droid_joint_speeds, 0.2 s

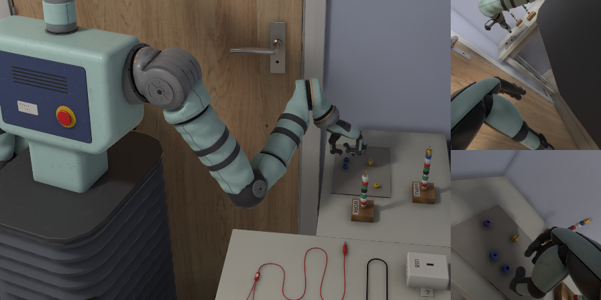R joints 8 26 19 107 34 -121 99, 389 -522 45, -1 -1 -100, 25 -97 0, 11, tips 15 22 90, 15 56 92, 6 36 62. L joints -8 -2 -24 144 66 -130 11, 250 60 81, 0 0 -100, -42 91 0, 81, tips 13 10 103, 18 -89 104, 3 -90 105. Torso joints 254. Base. Camera -1061 -901 1102, 74 36 -57, 42 -91 -4

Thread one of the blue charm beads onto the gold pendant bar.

[0.01, 0.00, -0.03, -0.04, -0.03, 0.04, 0.01, 0.86, 0.000, 0.000, 0.000, 0.000, 0.000, 0.000, 0.000, 0.000, 0.000, 0.00, 0.00, 0.00, 0.00, 0.00, 0.00, 0.00, 0.00, 0.000, 0.000, 0.000, 0.000, 0.000, 0.000, 0.000, 0.000, 0.000, 0.000, 0.000, 0.000, 0.00]
